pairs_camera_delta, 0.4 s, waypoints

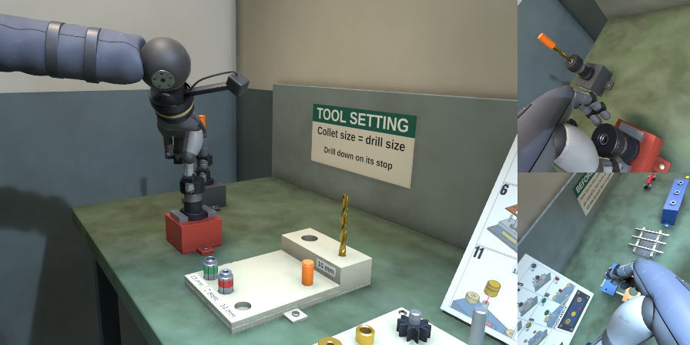R 296 -70 81, 32 48 82, 67 50 -55, 96, tips 15 -12 123, 21 106 124, 4 106 125, -13 107 122, -28 104 102. L -112 14 752, -1 97 24, -5 24 -97, 49, tips 15 -14 124, 24 -79 125, 7 -79 125, -10 -40 66, -21 -39 59. Camera 1169, 1 -97 -24

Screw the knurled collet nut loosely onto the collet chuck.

R: position x=+1 y=+0 z=+0 rotation rx=+0.0 ry=-0.1 rz=+0.0 | L: position x=-3 y=+0 z=+1 rotation rx=-0.2 ry=-47.4 rz=-11.0 grip=-1 thumb thumb_x=+0 thumb_y=-1 thumb_z=+0 index index_x=+0 index_y=+0 index_z=+0 middle middle_x=+0 middle_y=+0 middle_z=+0 ring ring_x=+0 ring_y=+0 ring_z=+0 little little_x=+0 little_y=+0 little_z=+0
